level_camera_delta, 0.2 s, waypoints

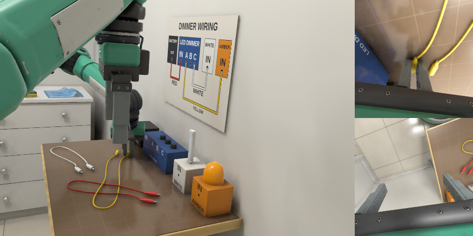R -86 136 465, 0 100 0, -29 0 96, 110. L -144 409 1045, -2 94 34, -100 0 -4, 11. Base. Camera 424, 2 25 97, 100 -8 0

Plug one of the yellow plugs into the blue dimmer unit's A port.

R500500500500500500500 L500494501500500500490 B500500500
